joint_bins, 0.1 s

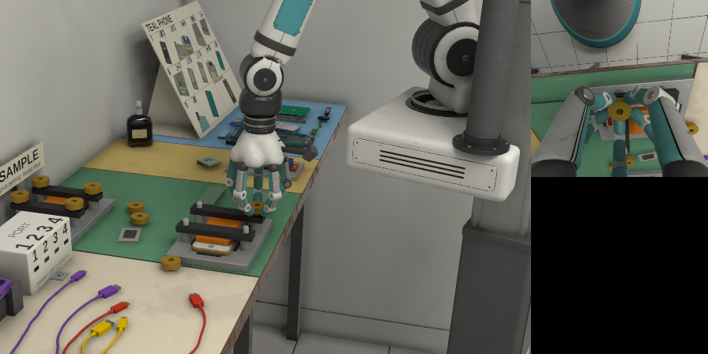R joints -40 20 137 0 22 -7, 328 228 69, 0 0 -100, 68 74 0, 28, tips 0 -22 146, 22 -7 145, 13 18 146, -13 18 146, -21 -7 146. Torso joints 723. Base. Camera -336 1358 654, 46 -80 -37, -86 -51 3

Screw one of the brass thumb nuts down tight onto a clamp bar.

128 128 128 128 128 169 21 128 128 128 128 128 128 128 128 128 128 128 128 128 128 128 128 128 128 128
